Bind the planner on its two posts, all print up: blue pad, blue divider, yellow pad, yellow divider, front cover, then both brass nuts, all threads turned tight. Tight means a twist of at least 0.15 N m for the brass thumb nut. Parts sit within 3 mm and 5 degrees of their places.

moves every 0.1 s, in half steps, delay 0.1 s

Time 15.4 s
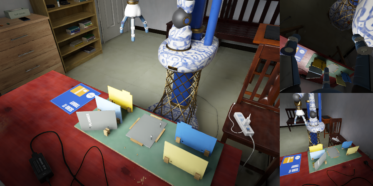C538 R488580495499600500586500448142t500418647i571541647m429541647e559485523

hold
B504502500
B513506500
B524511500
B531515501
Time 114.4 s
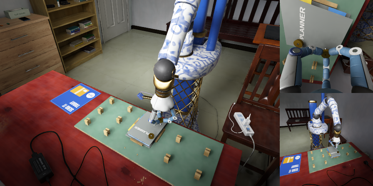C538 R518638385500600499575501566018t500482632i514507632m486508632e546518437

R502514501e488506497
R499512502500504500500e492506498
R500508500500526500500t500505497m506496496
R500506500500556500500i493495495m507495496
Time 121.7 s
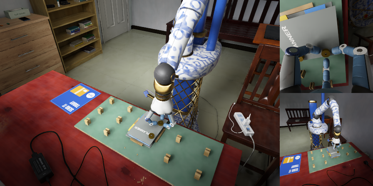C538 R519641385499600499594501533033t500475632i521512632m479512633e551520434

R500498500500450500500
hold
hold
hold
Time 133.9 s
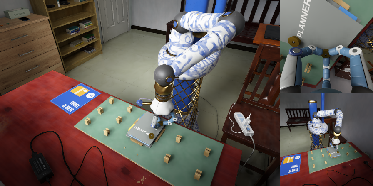C538 R519642385499600499566501575017t500482632i514508632m486509632e584549425

hold
Rt500506496i492496495m509494494
Rt500505497i493498496m507495495
Rt500504497i495498497m505496496
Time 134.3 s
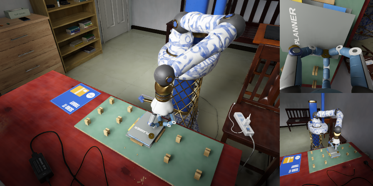C538 R519642385499600499580501560017t500482632i514508632m486509632e585551425

R500498500t500501499i498499499m502499499
R500496500500498500500t500499500i501500500m500501500
R500496500500486500500t500499500m499501500
R500498500500468500500t500498500i502501500m499501500
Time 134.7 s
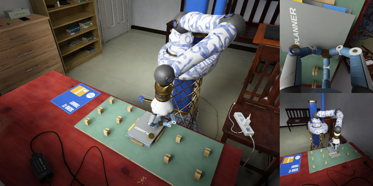C538 R519642385499600499580501560019t500481632i514508632m485509633e585551425

R499498502500434500500t500498500m498501500
R497500501500402500500t500494500i506503500m495503500e492482502
R497500501500388500500t500495500i506503500
R497500501500386500500t500498500m496502500e492484502
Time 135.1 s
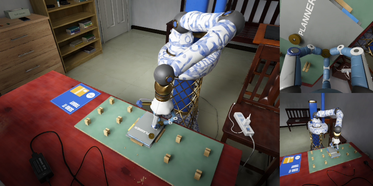C538 R519641385499600499544501590025t500478632i517510632m483511633e583548425

R500498500499384502500i502501500
R500498500499384502500t500501501
R498498499500386500500e487482502
R497500498500384500500
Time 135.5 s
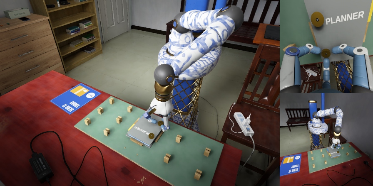C538 R519641385499600499462500592033t500476632i521512632m479512633e581544426

R501500498500384500500
R500498500500384500500e484476504
R498498499502384501500
R499500497499386502500
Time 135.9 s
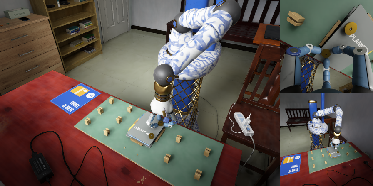C538 R518641384499600499405499532033t500476633i521512632m479513633e577539426

R500500500500384500500e481476505
R502498501500384500500
R501498498500386500500
R500498500500384500500e475478507
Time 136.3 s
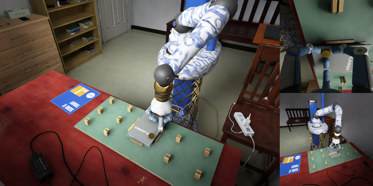C538 R518641384499600499414498449033t500476633i521512632m479513633e573534427

R500498500500386500500
R503500499502384501500
R500500500502386501500
R502498501500384500500e472480509
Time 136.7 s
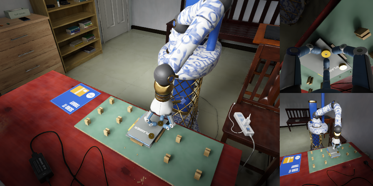C538 R518641384499600499481499402033t500476633i521512632m479513633e567529429

R502498501500384500500
R502500501500384500500
R500500500500384500500
R499498502500386500500e469484510
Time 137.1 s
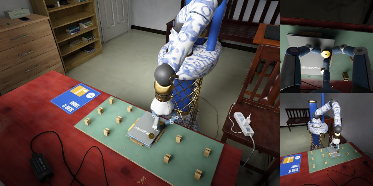C538 R519641384499600499562500422033t500476633i521512632m479513633e560525431

R501498503500386500500
R501500503500384500500
R499498502500384500500
R499498502500388500500e469490510
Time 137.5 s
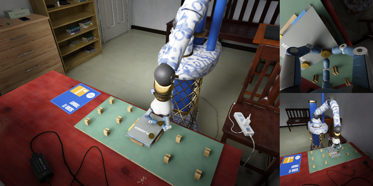C538 R519641384500600499600500495033t500476633i521512632m479513633e552521433

R500500500499400502500
R500500500499416502500e457490514
R499498502500450500500
R497498501
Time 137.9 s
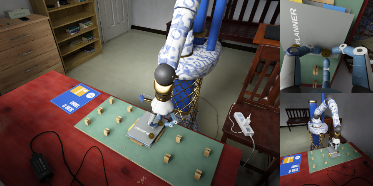C538 R519641385499600499577501564033t500476633i521512632m479513633e544519436

hold
hold
hold
hold
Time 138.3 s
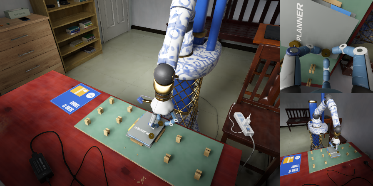C538 R519641385500600499572501569033t500476633i521512632m479513633e543519436

R500502500t500505500i496498500m504497500e495500501
Re490500501
R500502500t500505500i496498500m504497500
R502502501502504501500t500504500i496498500m505497500e493502500
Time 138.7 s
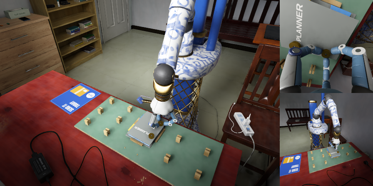C538 R518641385500600499572501569025t500480633i518511633m482510633e541519436

R502502501502528501500t500503500i496498500m505498500e501502498
R500500500500556500500t500498500i496498500m505498500
R500500500500582500500i496497500m500500499
R500500500500602500500t500503498i497498498m504497497e536506491
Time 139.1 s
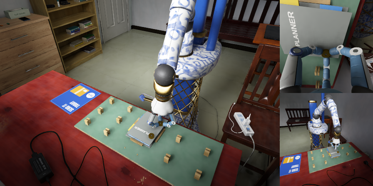C538 R519642385499600499589501546020t500481633i515509633m485509634e542519436

R501500498500610500500t500509495i491495493m510494492
R501500498500612500500t500513493i486493489m516490489
R498500499498612499500t500512493i486492489m516490488e539510488
R498498499499610502500
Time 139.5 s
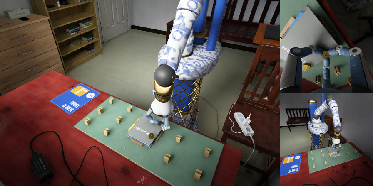C538 R519642384499600499595500467017t500482632i514508632m486509632e549521434

R498500499500610500500
R498500499500612500500
R498500499500612500500
R498500499500612500500e537520489
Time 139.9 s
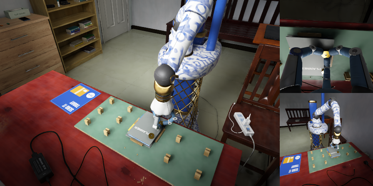C538 R519642384499600499541499409017t500482632i514508632m486510633e557523432

R498500499500612500500
R499500502500610500500
R499500502500612500500
R499500502500612500500e533524491
